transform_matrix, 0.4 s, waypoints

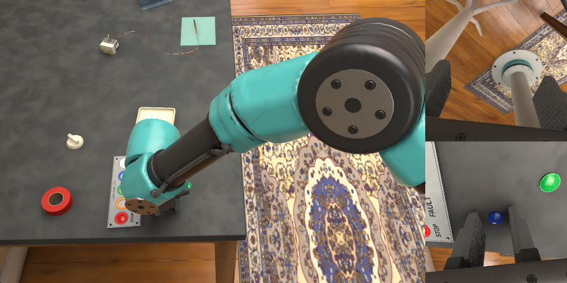R 676 16 21, 1 0 -100, -32 -95 -1, 30. L 652 348 241, 0 0 -100, 0 -100 0, 94. Camera 285 177 764, 49 -36 -80, -61 -79 -2
right matrix: 0.948 -0.319 0.010 0.676 -0.319 -0.948 0.002 0.016 0.009 -0.005 -1.000 0.021; gripper: 0.030
left matrix: 1.000 0.000 0.000 0.652 0.000 -1.000 0.000 0.348 0.000 0.000 -1.000 0.241; gripper: 0.094

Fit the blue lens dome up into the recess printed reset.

right matrix: 0.948 -0.319 0.008 0.676 -0.319 -0.948 0.002 0.016 0.007 -0.004 -1.000 0.012
